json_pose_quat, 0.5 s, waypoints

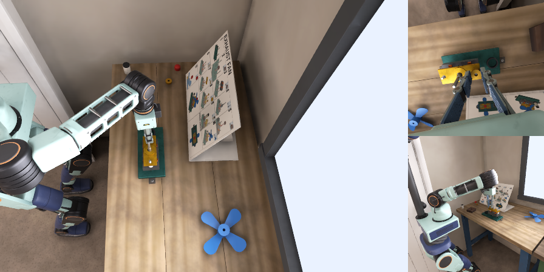R 503 -32 114, 0 0 -100, -12 99 0, 26. Base. Camera 568 -545 1058, 12 46 -88, 99 -11 8
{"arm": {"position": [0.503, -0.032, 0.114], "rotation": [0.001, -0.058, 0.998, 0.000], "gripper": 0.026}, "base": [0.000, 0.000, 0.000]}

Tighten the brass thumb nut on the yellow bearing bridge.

{"arm": {"position": [0.504, -0.031, 0.114], "rotation": [0.001, 0.457, 0.890, 0.000], "gripper": 0.024}}
